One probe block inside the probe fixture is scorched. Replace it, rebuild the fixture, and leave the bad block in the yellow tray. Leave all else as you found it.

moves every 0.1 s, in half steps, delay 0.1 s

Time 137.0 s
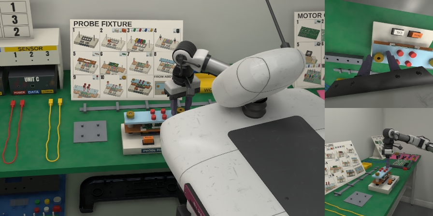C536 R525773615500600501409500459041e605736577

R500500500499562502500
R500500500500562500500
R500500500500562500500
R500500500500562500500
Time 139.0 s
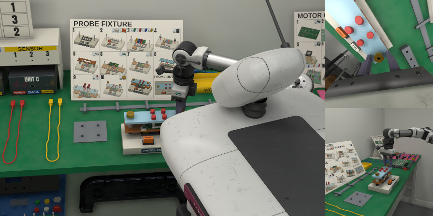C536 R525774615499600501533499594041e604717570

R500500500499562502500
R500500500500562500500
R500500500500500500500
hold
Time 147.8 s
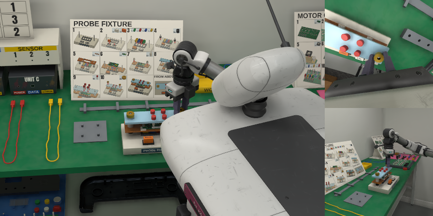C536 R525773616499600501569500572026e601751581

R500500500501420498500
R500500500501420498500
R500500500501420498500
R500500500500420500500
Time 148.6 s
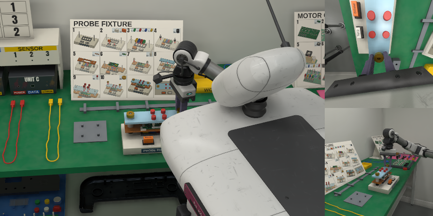C536 R525773615499600501459499591026e600754582

R500500500500418500500
R500500500500420500500
R500500500501420498500
R500500500501420498500
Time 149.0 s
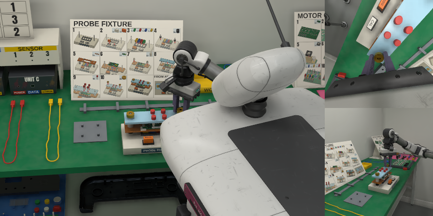C536 R525773615499600500414499552026e600755582

R500500500501420498500
R500500500501420498500
R500500500501420498500
R500500500500420500500
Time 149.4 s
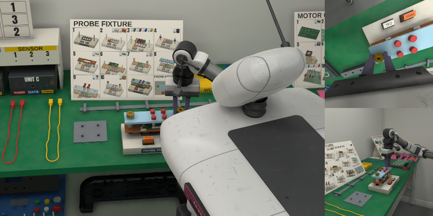C536 R525773615500600501400500495026e600755583

R500500500500420500500
R500500500501438498500
R500500500501468498500
hold
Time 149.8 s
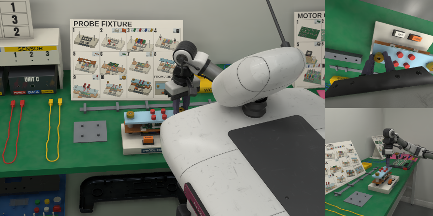C536 R525773615500600501418501443026e599756583

hold
R500500500500500500500
hold
R500498500e504488498
Re504486498
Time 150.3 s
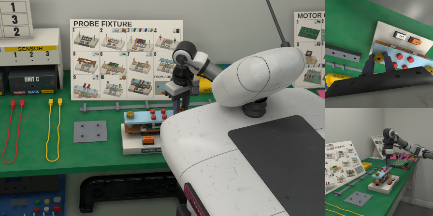C536 R525773615500600501420501440026e599756583

R500498500
R500498500e507486497
Re508480495
R500496500
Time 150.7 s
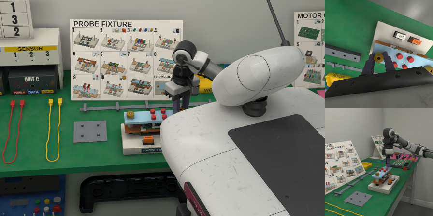C536 R525773615500600501420501440026e600753582

hold
R500498500e505482496
Re509476494
hold
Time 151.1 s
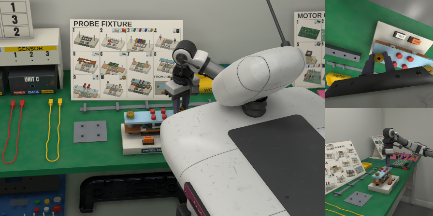C536 R525773615500600501420501440026e601750581

R500498500e505486496
hold
hold
hold
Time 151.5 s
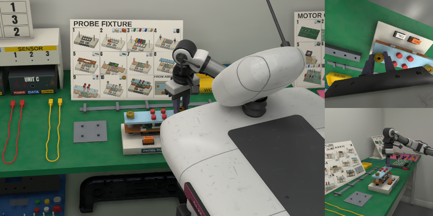C536 R525772615500600501420501440026e602747581

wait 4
R500502500
R500504500
R500504500
R500504500
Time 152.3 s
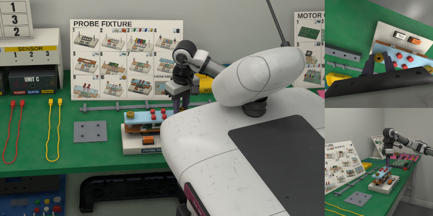C536 R525773615500600501420501440026e602747581

hold
R500502500
hold
hold
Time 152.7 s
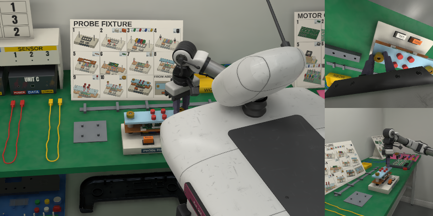C536 R525773615500600501420501440026e602747580

R500500500500500500515
hold
hold
hold
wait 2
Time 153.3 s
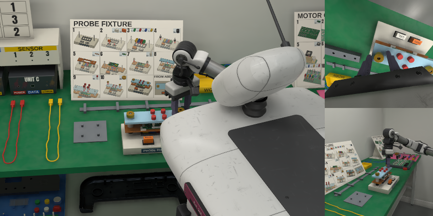C536 R525773615500600501420501440041e602747580

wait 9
Re505488496
hold
R501498498e506482494
Re506482494
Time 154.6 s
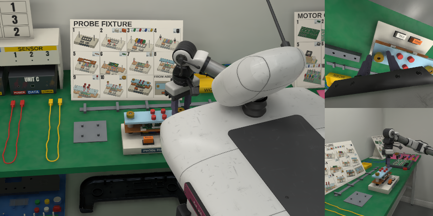C536 R525773615500600501420501440041e603746580

hold
hold
hold
R500498500500514500500
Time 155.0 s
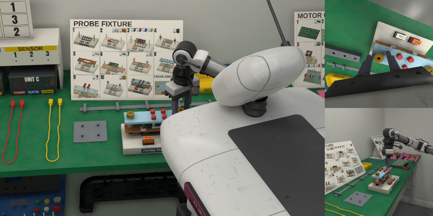C536 R525773615500600501420501440041e604743579

R499498502500538500500
R499500502500556500500
R500500500499562502500
R500500500499562502500
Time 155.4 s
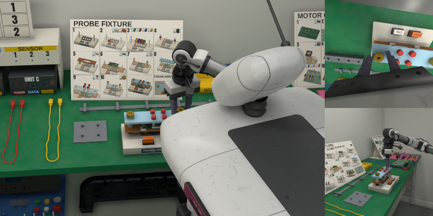C536 R525773615501600501408501461041e604742579

R502500501500562500500
R502500501500562500500
R500500500499562502500
R498500499499562502500
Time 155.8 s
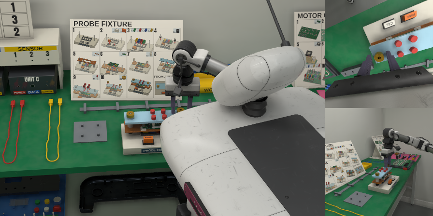C536 R525773616500600501400500506041e604739578

R500500500500562500500
R500500500500562500500
R500500500499562502500
R500500500499562502500
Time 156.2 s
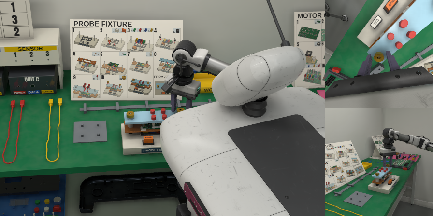C536 R525773615500600500414500550041e605736577

R500500500500564500500
R500500500500562500500
R500500500500562500500
R500500500502562501500
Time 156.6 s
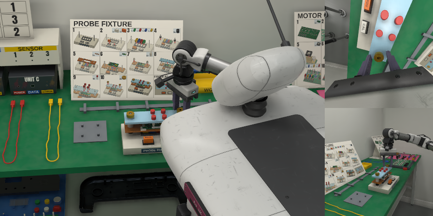C536 R525773615500600500446500584041e605733576

R498500499501562503500
R498500499499562502500
R500500500499562502500
R500500500500562500500
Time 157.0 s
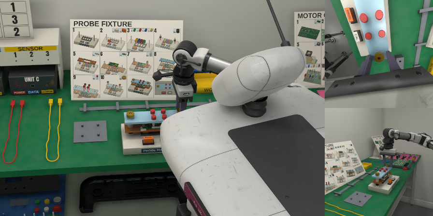C536 R525773615499600500489499599041e605730575

R502498501500562500500
R500500500499562502500
R500500500499562502500
R500500500500562500500
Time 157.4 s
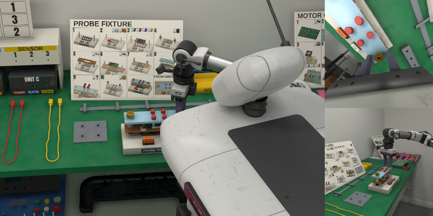C536 R525773615499600501535500594041e606726573

R500500500500562500500
R500500500500562500500
R500500500499548502500
R502500501500524500500
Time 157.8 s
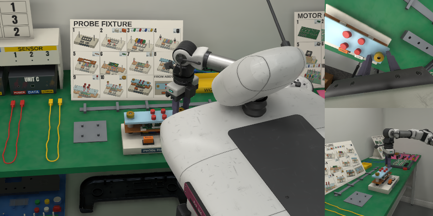C536 R525773615499600501573500568041e605721572

hold
hold
R498500499
hold
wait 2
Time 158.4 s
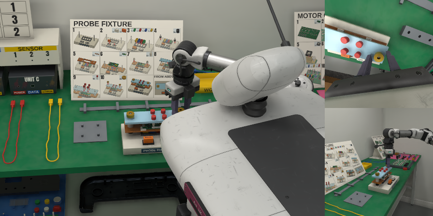C536 R525773615499600501580500560041e605720571

R500500500500500500497
hold
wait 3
R500500500500500500497
hold
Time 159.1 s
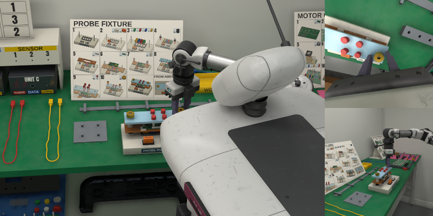C536 R525773615499600501580500560035e605720571

R500500500500500500497
hold
R500500500500500500497
hold
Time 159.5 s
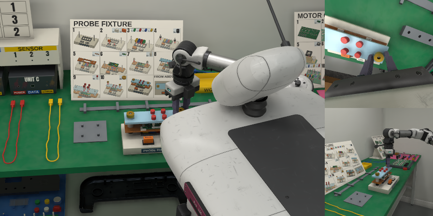C536 R525773615499600501580500560029e605720571

R500500500500500500497
hold
R500500500500500500497
hold
hold
hold
R500500500500500500497
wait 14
R500500500500482500500
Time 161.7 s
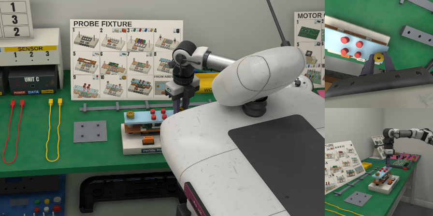C536 R525773615499600501580500560026e605720571

R500500500500450500500
R500500500500428500500
R500500500500420500500
R500500500501420498500
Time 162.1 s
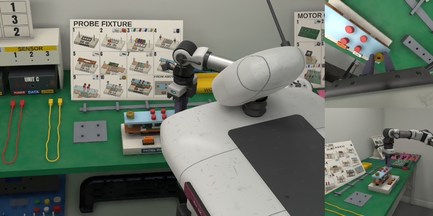C536 R525773615499600501551500586025e605723573

R500500500501420498500
R500500500500418500500
R500500500500418500500
R500500500501420498500
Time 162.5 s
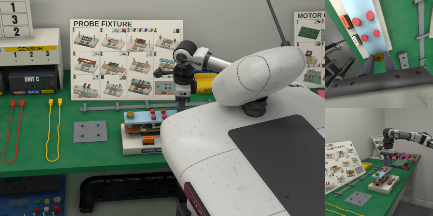C536 R525773615498600500494500600026e606728574

R500500500501420498500
R500500500501420498497
R500500500503418499500
R500500500500530500500
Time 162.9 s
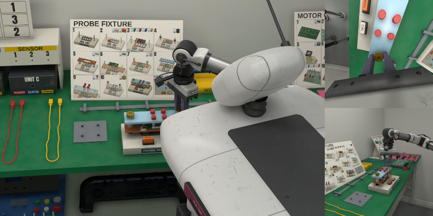C536 R525773616500600500439500579027e605733576

hold
R500500500500532500507
hold
hold
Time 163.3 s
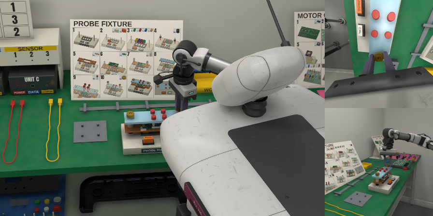C536 R525773615499600500457500590026e605732576

R500500500500500500515
hold
hold
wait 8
R500500500500514500500
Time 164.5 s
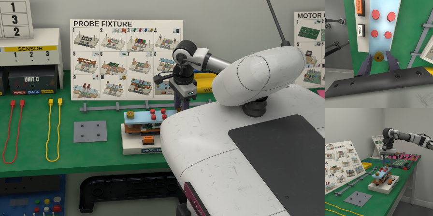C536 R525773615499600500457500590041e605732576

R500500500500538500500
R500500500500556500500
R500500500499562502500
R500500500499562502500
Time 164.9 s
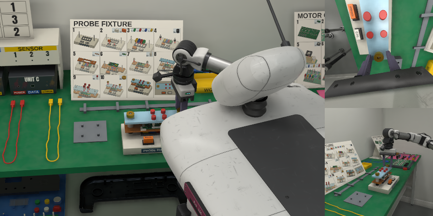C536 R525773615499600500480500598041e605730575

R500500500500562500500
R500500500500562500500
R500500500499562502500
R502500501499562502500
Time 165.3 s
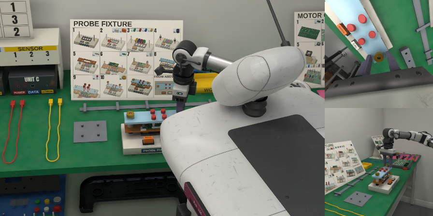C536 R525773615499600500526500597041e605726574

R500500500500548500500
R500500500500524500500
hold
R500500500
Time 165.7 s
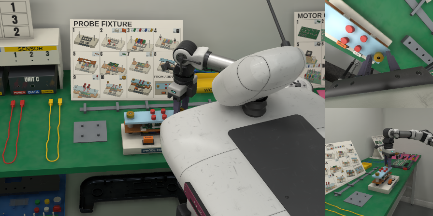C536 R525773615498600500557501582041e605723573

hold
R498500499
hold
hold
hold
R500500500500500500497
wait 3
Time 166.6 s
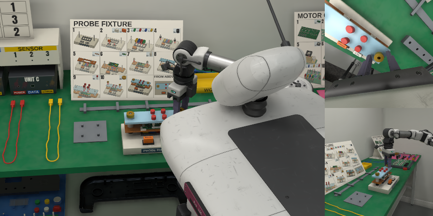C536 R525773615498600500557501582041e605723573

R500500500500500500497
hold
R500500500500500500497
hold
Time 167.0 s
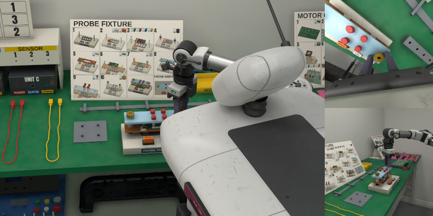C536 R525773615498600500557501582035e605723573

R500500500500500500497
hold
R500500500500500500497
hold
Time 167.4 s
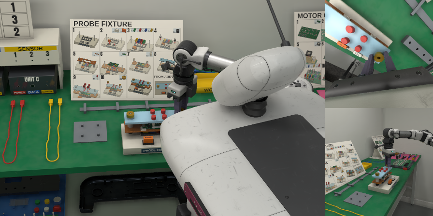C536 R525773615498600500557501582029e605723573

R500500500500500500497
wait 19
R500500500500496500500
R500500500500486500500
R500500500500480500500
